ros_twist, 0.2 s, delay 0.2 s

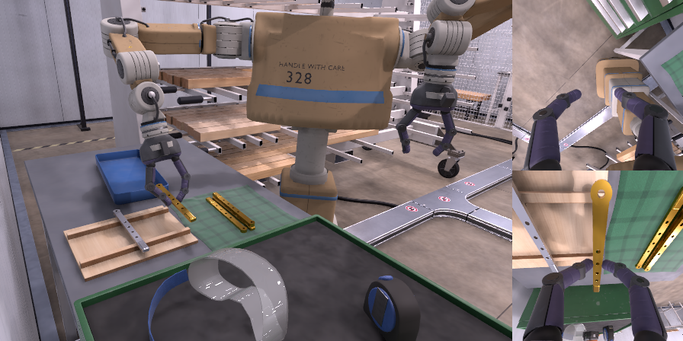R 391 -342 82, 22 29 -93, -65 75 9, 12, tips 0 -15 146, 0 14 146. L 318 220 224, 0 0 -100, 0 -100 0, 50, tips 0 34 146, 0 -33 147. Base. Camera 1111 -99 459, -92 -7 -37, -9 99 5

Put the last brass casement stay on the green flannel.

right_twist: {linear: {x: -0.106, y: 0.140, z: -0.003}, angular: {x: 0.07, y: 0.07, z: -0.06}}
right_gripper: {position: 0.000}
right_thumb: {thumb_x: 0.000, thumb_y: 0.000, thumb_z: 0.000}
right_index: {index_x: 0.000, index_y: 0.000, index_z: 0.000}
left_twist: {linear: {x: 0.000, y: 0.000, z: 0.000}, angular: {x: 0.00, y: 0.00, z: 0.00}}
left_gripper: {position: 0.050}
left_thumb: {thumb_x: 0.000, thumb_y: 0.000, thumb_z: 0.000}
left_index: {index_x: 0.000, index_y: 0.000, index_z: 0.000}
cmd_vel: {linear: {x: 0.000, y: 0.000}, angular: {z: 0.00}}
